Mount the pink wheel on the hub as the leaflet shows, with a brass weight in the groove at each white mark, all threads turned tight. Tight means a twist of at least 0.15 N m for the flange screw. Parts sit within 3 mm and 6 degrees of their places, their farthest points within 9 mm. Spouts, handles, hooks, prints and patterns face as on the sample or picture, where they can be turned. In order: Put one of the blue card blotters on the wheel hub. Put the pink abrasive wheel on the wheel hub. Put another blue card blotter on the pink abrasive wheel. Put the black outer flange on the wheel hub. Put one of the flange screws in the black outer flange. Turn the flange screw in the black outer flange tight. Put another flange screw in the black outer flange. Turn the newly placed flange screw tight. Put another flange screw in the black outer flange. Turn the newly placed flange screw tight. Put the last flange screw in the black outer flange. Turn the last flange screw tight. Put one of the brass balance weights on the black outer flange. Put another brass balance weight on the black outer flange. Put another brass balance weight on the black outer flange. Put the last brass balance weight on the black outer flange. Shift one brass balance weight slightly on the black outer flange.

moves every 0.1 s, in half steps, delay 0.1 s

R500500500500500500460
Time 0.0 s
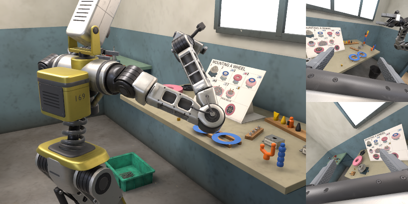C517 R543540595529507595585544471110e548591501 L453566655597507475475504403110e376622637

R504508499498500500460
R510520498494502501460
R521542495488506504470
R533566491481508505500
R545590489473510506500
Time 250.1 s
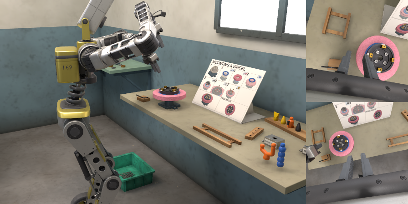C517 R512556673543587525551500414020e494540594 L508604740543586526551500414030e449557789

hold
L500500500
hold
hold
hold
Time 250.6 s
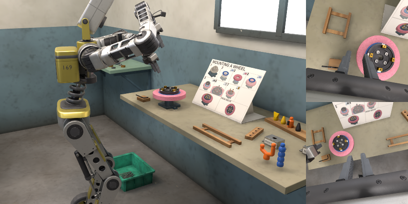C517 R512556673543587525551500414020e494540594 L508604740543587526551500414030e449557789

hold
hold
hold
hold
hold
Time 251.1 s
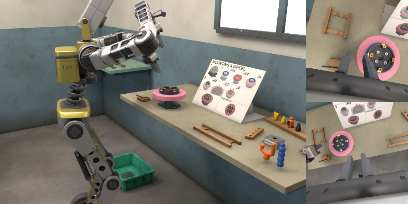C517 R512556673543587525551500414020e494540594 L508604740543587526551500414030e449557789

done
